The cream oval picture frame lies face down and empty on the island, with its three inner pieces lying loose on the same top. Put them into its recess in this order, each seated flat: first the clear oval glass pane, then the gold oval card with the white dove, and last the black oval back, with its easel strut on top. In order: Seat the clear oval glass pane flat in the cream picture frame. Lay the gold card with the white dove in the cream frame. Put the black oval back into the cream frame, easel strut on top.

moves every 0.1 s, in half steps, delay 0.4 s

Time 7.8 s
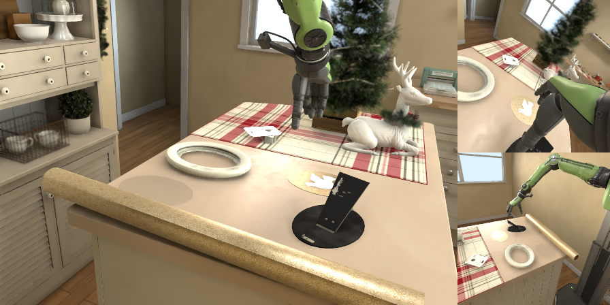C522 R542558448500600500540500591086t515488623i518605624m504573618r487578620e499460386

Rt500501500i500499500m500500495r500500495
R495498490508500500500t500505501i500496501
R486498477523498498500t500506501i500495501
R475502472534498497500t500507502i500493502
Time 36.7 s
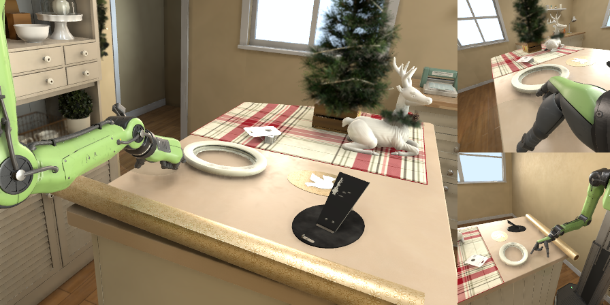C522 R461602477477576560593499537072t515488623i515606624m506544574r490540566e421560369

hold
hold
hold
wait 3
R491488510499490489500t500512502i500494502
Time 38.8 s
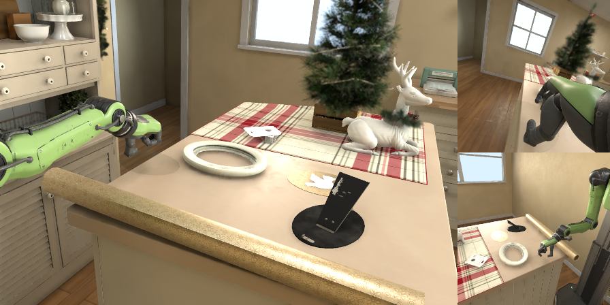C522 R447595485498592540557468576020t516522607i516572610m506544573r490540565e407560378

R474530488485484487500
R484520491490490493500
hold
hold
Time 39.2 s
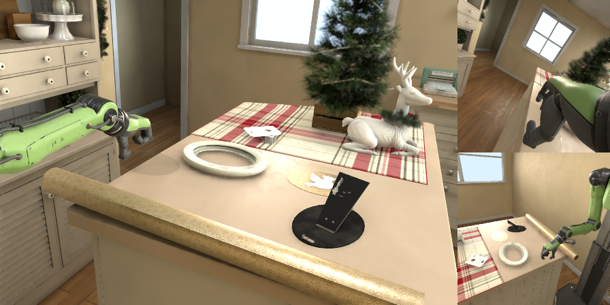C522 R442598485507594532539468586030t516517607i516578608m506544575r490540566e402560381

hold
R499512498
R497522495
R497528495
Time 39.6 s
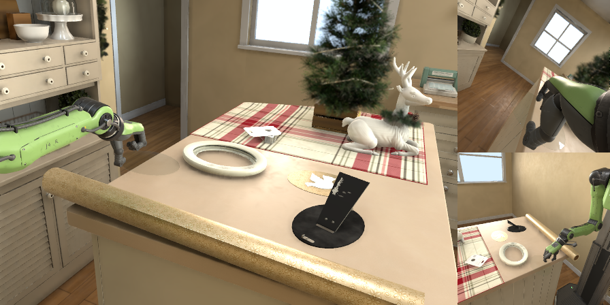C522 R439602483509596527532471590031t516516607i516579607m506544575r490540566e399559381

R497528495
R499530498502502499500
R499528502507502498500
R502520509512502495500
R502512515514502494500
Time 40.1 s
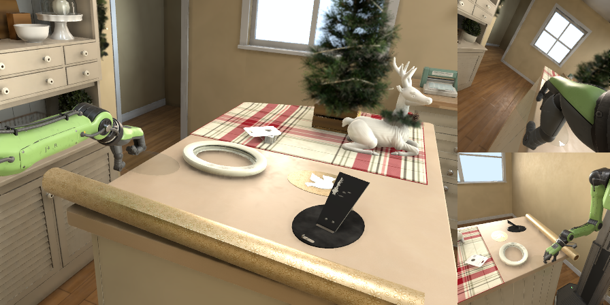C522 R439605483509596527533471590031t516516607i516579607m506544575r490540566e400559380

R504506522512502495500t499500500
R507502525507500498500
R505500518
hold
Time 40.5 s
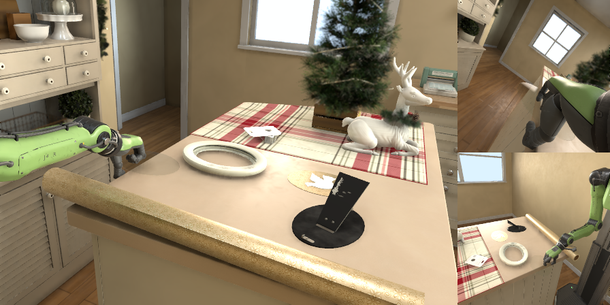C522 R439611483511594531533467588031t517516607i516579607m506544575r490540566e400559380

Rt499500500
hold
hold
hold
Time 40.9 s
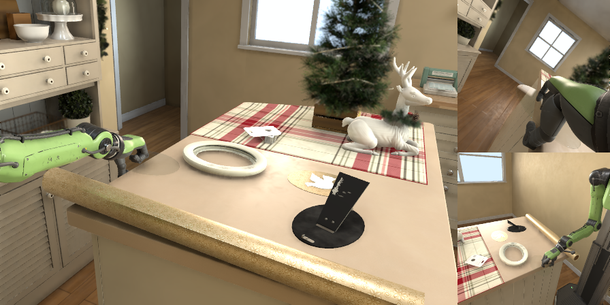C522 R440611488514592536533461586031t516516607i516579607m506544575r490540566e401559382

R499500502t501505499i500495500
hold
Ri500495500
Rt501503500i501495500
Rt500503500i500495500
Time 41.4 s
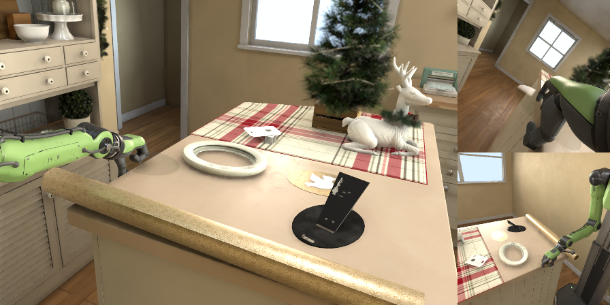C522 R440611488514592536533461586031t516516607i516579607m506544575r490540566e401559383

Ri500495500
Rt500502500i500495500
Rt501503500i501495500
Rt501504500i501495500
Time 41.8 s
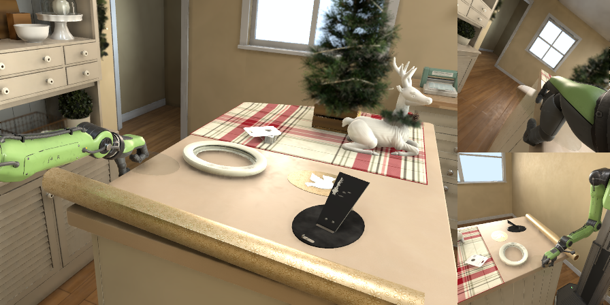C522 R440611488514592536533461586023t517521606i517573607m506544575r490540566e401559383

Rt501504500i501495500
Rt500505499i500495500
Rt500505499i500495500
Rt500505499
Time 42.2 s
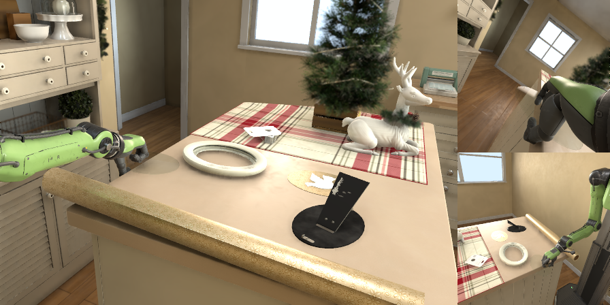C522 R440611488514592537533461586018t517523607i517567608m506544575r490540566e401559383

Rt500506499i500495501
Rt501507498
Ri501495500
Rt501508498i501494500
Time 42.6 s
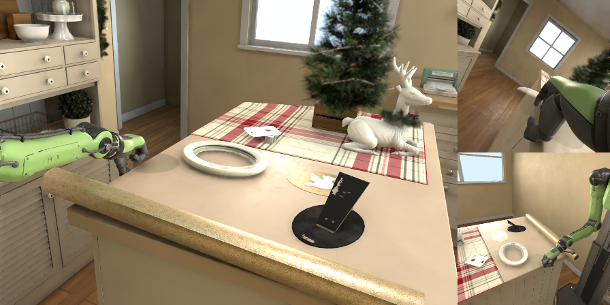C522 R440611488514592537533461586014t517524608i518564607m506544575r490540566e401559383

hold
R498498499
R497490497500500500500i500495500
R499482498502500501500t500508497i500495500
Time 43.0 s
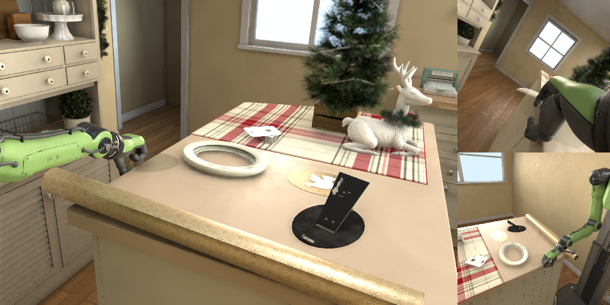C522 R440611488514592537533460586013t517525609i518562608m506544575r490540566e401559383

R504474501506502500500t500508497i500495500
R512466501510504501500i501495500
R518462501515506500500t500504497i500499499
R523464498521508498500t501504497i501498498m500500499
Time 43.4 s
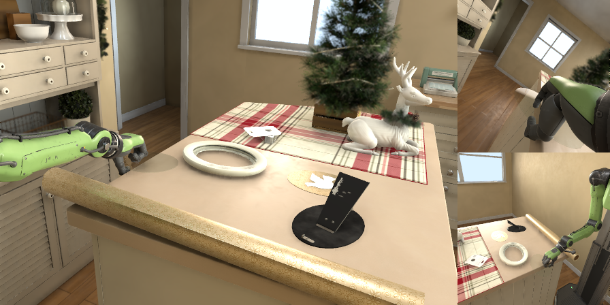C522 R439610488514592537533460586010t517526609i518559608m506544575r490540566e400559382

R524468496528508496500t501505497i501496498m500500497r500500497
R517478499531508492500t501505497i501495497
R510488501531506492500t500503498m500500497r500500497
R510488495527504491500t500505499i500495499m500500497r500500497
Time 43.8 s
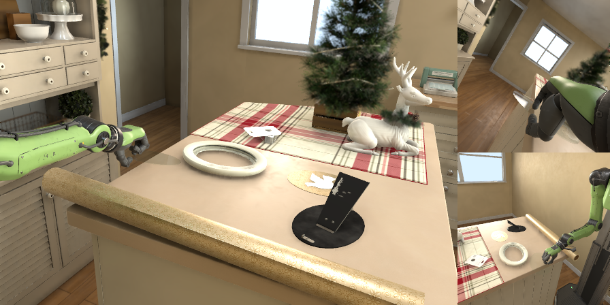C522 R441603488515589543535454582004t517531608i519555608m506544575r490540566e400559380

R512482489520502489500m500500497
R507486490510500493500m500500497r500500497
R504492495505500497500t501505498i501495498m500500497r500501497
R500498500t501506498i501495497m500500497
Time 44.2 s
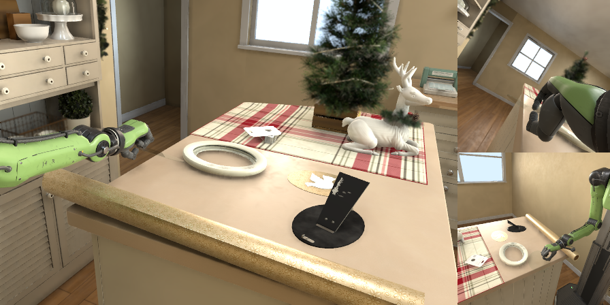C522 R446598488523575562536435566000t518535605i520552605m506544571r490540563e401559376

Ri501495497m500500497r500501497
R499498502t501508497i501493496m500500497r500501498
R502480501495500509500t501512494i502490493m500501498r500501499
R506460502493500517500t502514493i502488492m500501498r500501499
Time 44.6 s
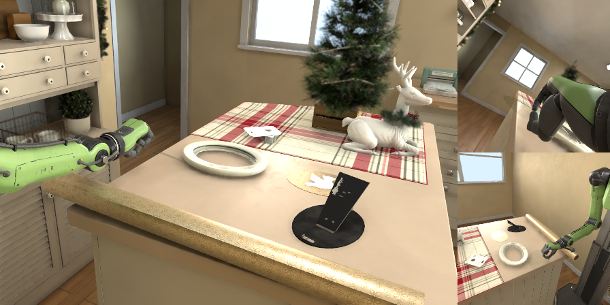C522 R447595487526570567534428561000t517535606i519551607m506544568r490540559e402559374

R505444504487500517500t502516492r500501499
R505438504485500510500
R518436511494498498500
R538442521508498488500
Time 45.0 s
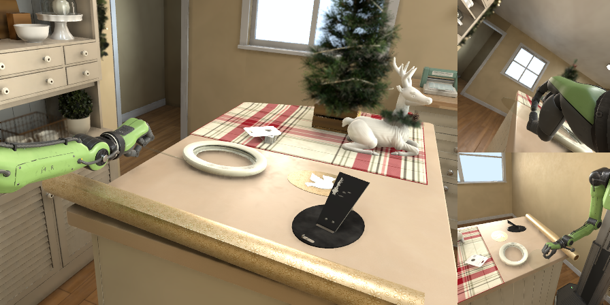C522 R447594487525571566535430562000t518535607i522550607m506544564r490542557e402559374

R564458523517496478500
R586474518518496474500
R599498510515496475500
R605514503510496480500
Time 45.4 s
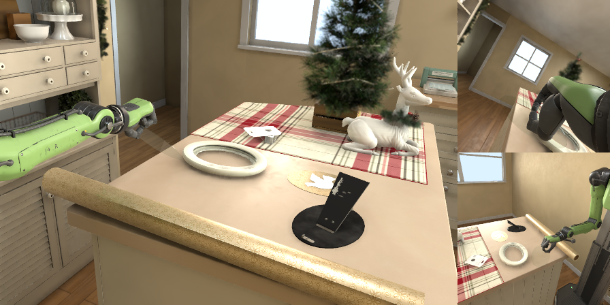C522 R449582488519577561540437567000t518536608i520549607m506545563r490543556e403559375

R606518501508498486500
R603510502509498490500
R592504506509500492500
R575504507508500494500
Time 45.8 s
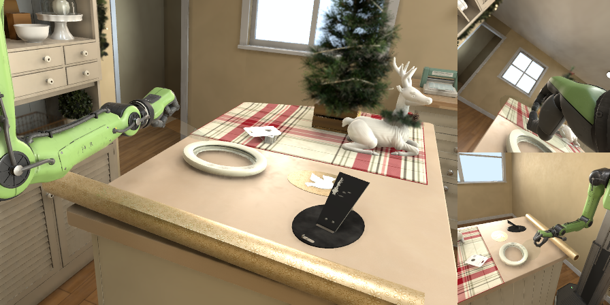C522 R469577492530565570525424560000t518536608i520549607m506545562r490543556e426559375

R545518509507502496500
R518532511507502498500
R504526509
hold
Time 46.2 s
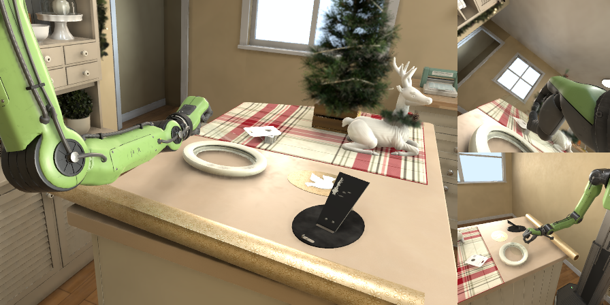C522 R487578492533559574520419556000t518536608i520549607m506545562r490543556e439557377

hold
R498500499
hold
hold
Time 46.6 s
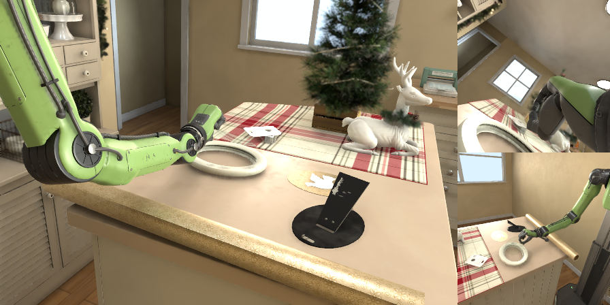C522 R494583493534555576518416552000t518536608i520549607m506545562r490543556e442556382

R498500501
hold
hold
hold
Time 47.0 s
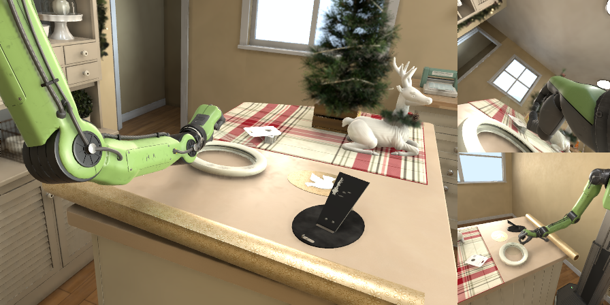C522 R493583494535555576518417552000t518536608i520549607m506545562r490543556e442556382

R496506499499500487500
R494514500497500474500
R494520500498502472500
R497520503498502477500
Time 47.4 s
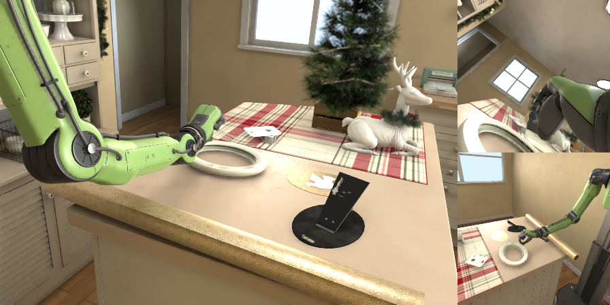C522 R493583494535555576518417552000t518536608i520549607m506545562r490543556e441556383

R499520504500502485500
R500518506500502492500
R500516506501502496500
R500514508
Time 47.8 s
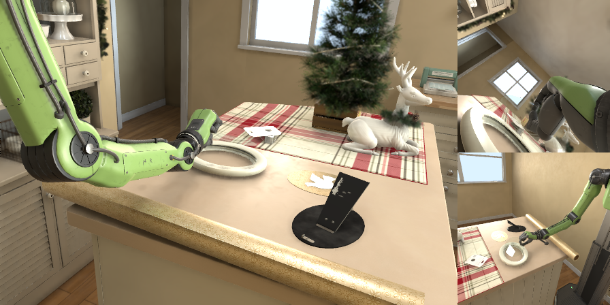C522 R493586494544549575504415553000t518536608i520549607m506545562r490543556e440557385

R502516509503502503500
R502518509
R502518507
R501516502502500501500
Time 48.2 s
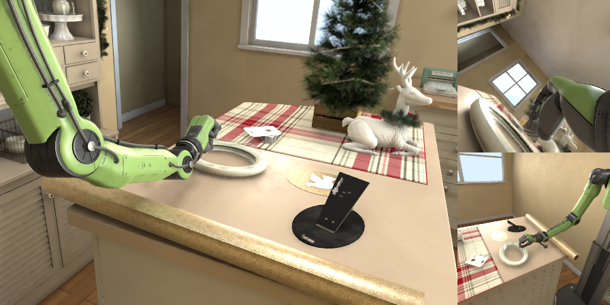C522 R493590495547547575502415553000t518536608i520549607m506545562r490543556e439557388

R500510500
hold
hold
R500500500
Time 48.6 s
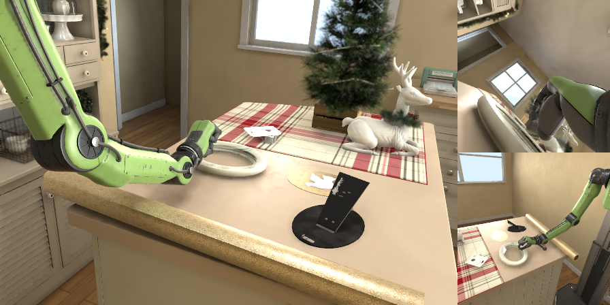C522 R493593497547547575503414551000t518536608i520549607m506545562r490543556e439557393

hold
hold
R502500501
hold
R502500499500500500500
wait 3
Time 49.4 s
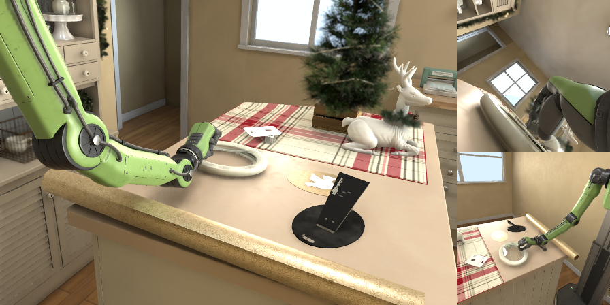C522 R493594497547546575504414551000t518536608i520549607m506545562r490543556e440557394

Rt501508496i501494497
R498502499499500502500t500501500i500499500
R500500500502498515500t500498500i500501500
R501500502504498528500t500497500i499503500
R503498503501498534500t500496499i499504500
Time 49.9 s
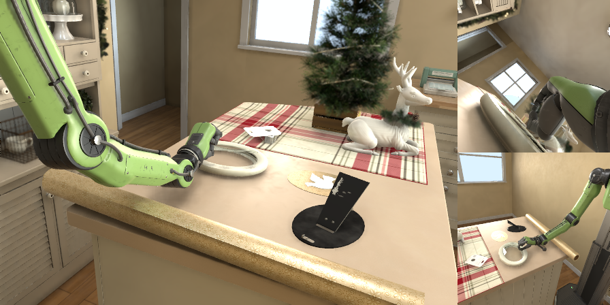C522 R494594496547546575504414551000t518536608i520549607m506545562r490543556e440557394

R503500503495502532500t500493499i498511500m500500502r500499502
R503498505485504525500t499490498i498514500m500499505r500499505
R503500505475506516500t499490498m500499504r500499505
R503500505470508512500t499493499m500499508r500499506
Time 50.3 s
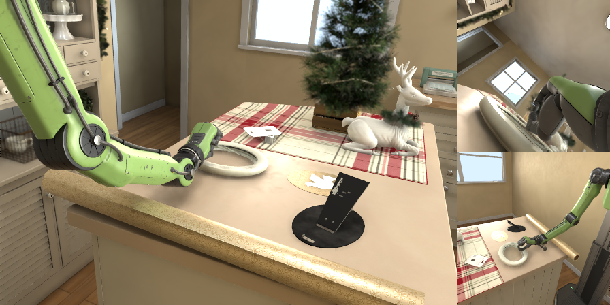C522 R494594497541549576512414549000t518533608i520550607m506545563r490543556e440556394

R503500505467508513500m500500506r500499505
R502500507468510516500t499499500m500500506r500499504
R502500507470510516500t500501500r500499503
R505502505470510518500t500502499
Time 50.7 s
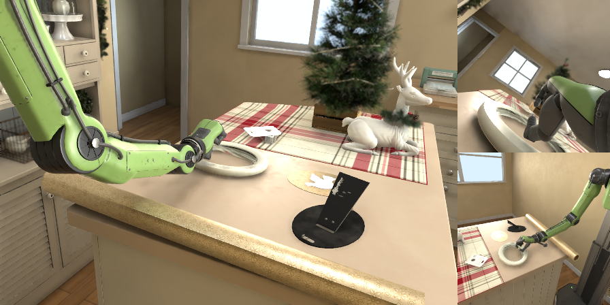C522 R494595497533564570528423557016t517523606i518564607m506544567r490542560e440557390

R505502504470512518500t500503499
R503502503470512518500t500503499
R503502503472510517500t500503500
R501502502482506512500
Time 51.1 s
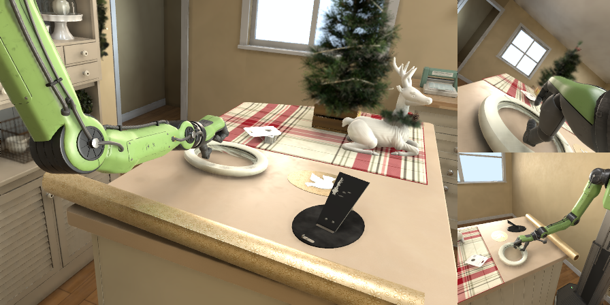C522 R494596498529581552540441570020t517520606i517566607m506543574r490540565e440557391

Rt500502500
hold
R501498498500500500500t500501500
hold
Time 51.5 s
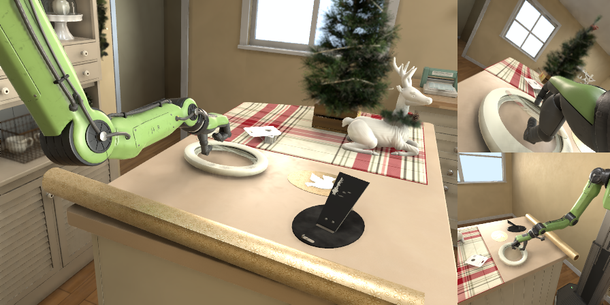C522 R495597498521593531552462576017t517523605i517566607m506543574r490540566e442556397

R500500500t500500501
hold
hold
R499494498t500494502i500505501
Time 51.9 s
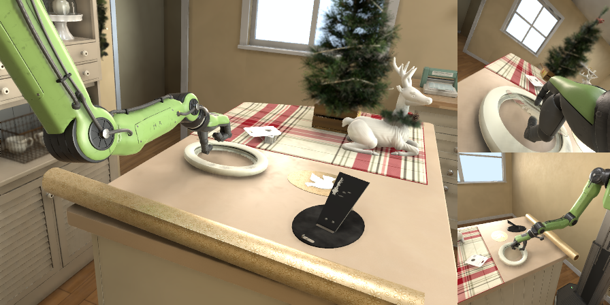C522 R495597498520594528554466577015t517525606i517566607m506543574r490540566e442555398

R498488493t498487505i498513501
R496490491t497479514i497521514
R497496489t493476515i498516513
R496500484500500500500t500484511
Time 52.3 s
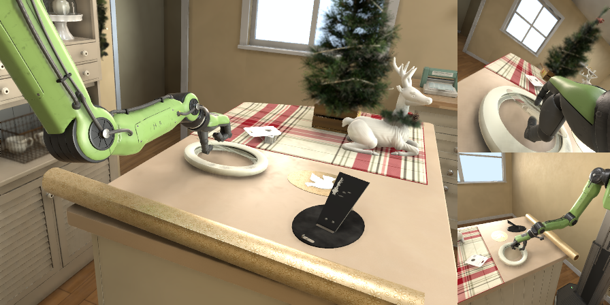C522 R495597498520594528554466577015t517525607i517566607m506543574r490540566e442555398

R493500479t502494504
R493502475t503503501
R492504471t501506500
R489504466t504507496
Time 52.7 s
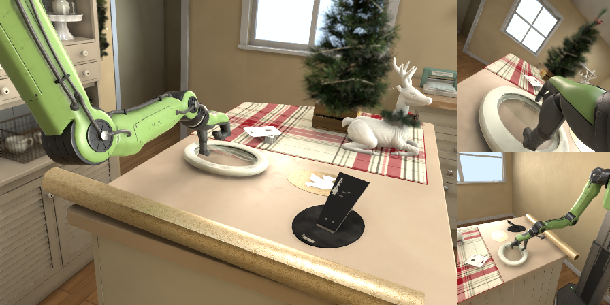C522 R495595496520594528554466577046t513504621i514586620m506544574r490540566e442556396

R488506461t503505495
R489504459t498504495
R487502457t498501498
R485500456t498500500
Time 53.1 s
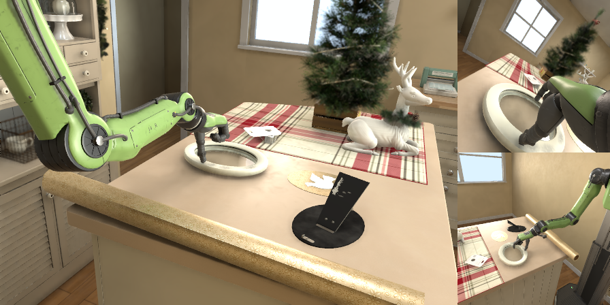C522 R493596490520594528554465577049t515502625i515587621m506544574r490540566e441556389

R485498456t498499501
R485490452
R486484448t499500500
R490488464t501500500
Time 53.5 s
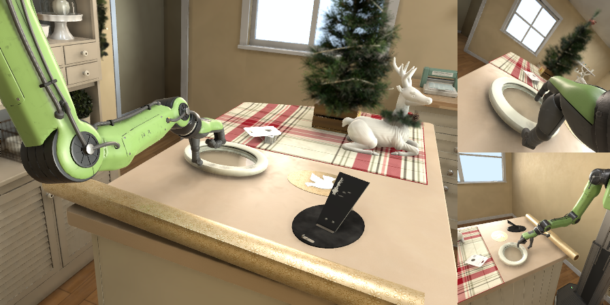C522 R491596482520594528554465577044t516507620i515587621m506544574r490540566e441557382

R496496486500500500500
hold
R499502504
hold
